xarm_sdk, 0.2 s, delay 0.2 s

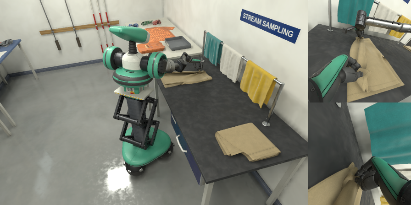R 648 -384 849, -30 -55 -78, 73 -66 18, 0, tips 16 36 123, 22 49 125, 3 45 125, -12 46 122, -27 49 109. L 507 -40 853, -61 -52 -59, -65 76 0, 0, tips 15 -47 124, 19 -63 125, 4 -60 127, -13 -56 123, -27 -55 109. Base. Camera -1095 -776 1830, 69 38 -62, 44 -90 -7
right.set_servo_cartesian([648.0, -383.5, 849.2, 166.7, 37.0, 39.7])
right.set_gripper_position(0)
right.move_thumb(15.8, 36.0, 123.2)
right.move_index(21.9, 48.6, 125.2)
right.move_middle(2.8, 45.2, 124.6)
right.move_ring(-12.4, 46.4, 122.0)
right.move_little(-27.1, 49.0, 109.4)
left.set_servo_cartesian([507.2, -40.0, 853.0, 179.6, -53.6, -139.3])
left.set_gripper_position(0)
left.move_thumb(15.1, -47.0, 124.1)
left.move_index(19.4, -62.5, 125.4)
left.move_middle(4.3, -60.5, 127.1)
left.move_ring(-12.6, -56.2, 122.9)
left.move_little(-27.1, -55.2, 109.4)
base.move(0.0, 0.0, 0.0)

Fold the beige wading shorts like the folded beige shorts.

right.set_servo_cartesian([649.6, -382.6, 846.0, 166.4, 37.9, 40.0])
right.move_thumb(20.6, 72.4, 104.1)
right.move_index(18.4, 25.8, 112.4)
right.move_middle(5.6, 36.4, 118.5)
right.move_little(-27.5, 49.4, 109.4)
left.set_servo_cartesian([513.2, -33.9, 848.6, 179.5, -54.5, -139.2])
left.move_thumb(20.9, -85.9, 100.1)
left.move_index(19.8, -40.9, 116.7)
left.move_middle(4.6, -43.9, 119.5)
left.move_ring(-12.0, -53.1, 121.3)
left.move_little(-27.0, -55.3, 109.4)
base.move(0.3, 0.0, 0.0)
